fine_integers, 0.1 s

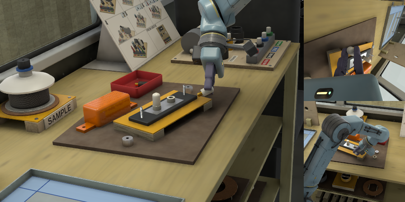R 445 -175 938, -13 69 -71, -12 70 71, 15. Camera 96 807 1331, 42 -83 -38, -90 -43 -6
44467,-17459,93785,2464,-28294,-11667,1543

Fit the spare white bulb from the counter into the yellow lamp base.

46296,-17003,94478,-2066,-26850,-11542,0
